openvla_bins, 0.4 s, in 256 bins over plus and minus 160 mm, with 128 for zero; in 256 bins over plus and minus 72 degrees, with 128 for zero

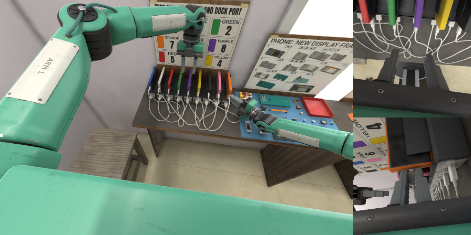R 293 -106 759, -62 -64 46, 0 59 81, 11. L 57 -225 672, -3 72 70, 97 18 -15, 40. Base. Camera 631, 0 -59 -81

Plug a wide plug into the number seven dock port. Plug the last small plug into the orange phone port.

131 122 132 128 128 128 0 128 128 128 128 128 128 92 128 128 128
